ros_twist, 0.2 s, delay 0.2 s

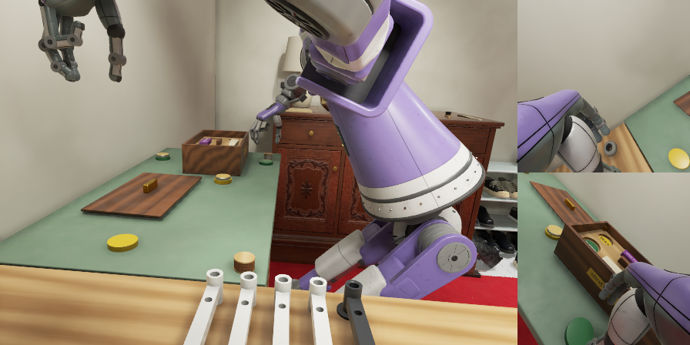R 228 -476 850, 0 -1 -100, 94 34 0, 61, tips 15 9 125, 24 85 126, 7 85 125, -10 40 66. L 441 298 1072, 0 0 -100, -100 2 0, 45, tips 15 -9 125, 21 -71 127, 4 -67 126, -10 -40 66. Base. Camera 170 769 1072, 6 -96 -27, -100 -8 4

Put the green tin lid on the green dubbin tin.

right_twist: {linear: {x: 0.004, y: -0.004, z: -0.071}, angular: {x: 0.00, y: 0.00, z: 0.00}}
right_gripper: {position: 0.064}
right_thumb: {thumb_x: 0.000, thumb_y: 0.000, thumb_z: 0.000}
right_index: {index_x: 0.000, index_y: 0.000, index_z: 0.000}
right_middle: {middle_x: 0.000, middle_y: 0.000, middle_z: 0.000}
right_ring: {ring_x: 0.000, ring_y: 0.000, ring_z: 0.000}
left_twist: {linear: {x: 0.000, y: 0.000, z: 0.000}, angular: {x: 0.00, y: 0.00, z: 0.00}}
left_gripper: {position: 0.045}
left_thumb: {thumb_x: 0.000, thumb_y: 0.000, thumb_z: 0.000}
left_index: {index_x: 0.000, index_y: 0.000, index_z: 0.000}
left_middle: {middle_x: 0.000, middle_y: 0.000, middle_z: 0.000}
left_ring: {ring_x: 0.000, ring_y: 0.000, ring_z: 0.000}
cmd_vel: {linear: {x: 0.000, y: 0.000}, angular: {z: 0.00}}
